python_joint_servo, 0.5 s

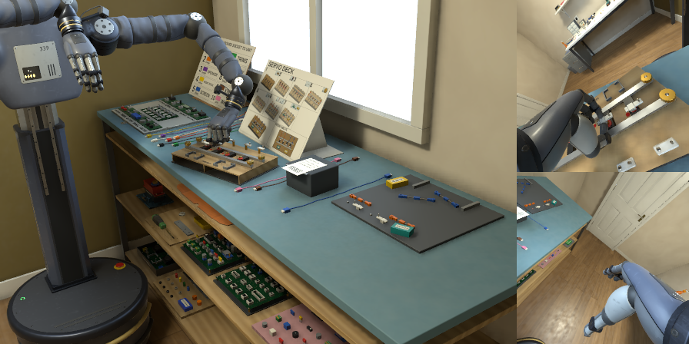R joints 113 8 -86 108 77 -96 99, 435 73 1168, 0 0 -100, 100 0 0, 96, tips 15 -12 123, 21 106 124, 4 106 125, -13 107 122, -28 104 102. L joints 41 91 -75 87 -39 57 74, 359 482 858, 2 -5 -100, -29 96 -5, 2, tips 18 -34 107, 19 -58 107, 7 -45 64, -10 -42 57, -22 -41 52. Torso joints 728. Base. Camera 1994 -329 1544, -79 46 -40, 52 85 -5
right.servo_j([1.972, 0.135, -1.502, 1.892, 1.351, -1.679, 1.737])
right.gripper.move(0.096)
right.move_thumb(0.015, -0.012, 0.123)
right.move_index(0.021, 0.106, 0.124)
right.move_middle(0.004, 0.106, 0.125)
right.move_ring(-0.013, 0.107, 0.122)
right.move_little(-0.028, 0.104, 0.102)
left.servo_j([0.711, 1.582, -1.306, 1.516, -0.677, 0.995, 1.293])
left.gripper.move(0.002)
left.move_thumb(0.018, -0.034, 0.107)
left.move_index(0.019, -0.058, 0.107)
left.move_middle(0.007, -0.045, 0.064)
left.move_ring(-0.010, -0.042, 0.057)
left.move_little(-0.022, -0.041, 0.052)
torso.move(0.728)
base.move(0.000, 0.000, 0.000)

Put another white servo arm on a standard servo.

left.servo_j([0.712, 1.564, -1.303, 1.498, -0.697, 1.021, 1.293])
left.gripper.move(0.000)
left.move_thumb(0.018, -0.037, 0.106)
left.move_index(0.019, -0.054, 0.105)
left.move_little(-0.021, -0.041, 0.052)
